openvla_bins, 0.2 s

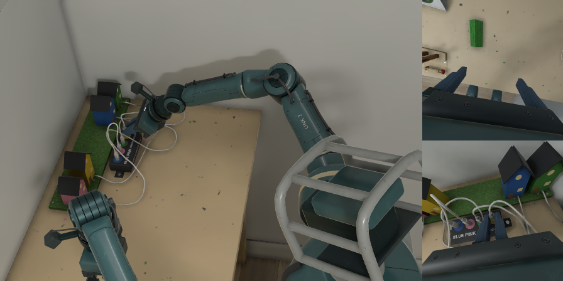R -233 -31 1787, -68 37 63, 18 -74 64, 11. L -200 263 1260, 5 68 74, 16 -73 66, 110. Base. Camera 2134, -5 -68 -73

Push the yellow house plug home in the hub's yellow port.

128 133 133 128 128 128 1 128 128 128 128 128 128 255 128 128 128
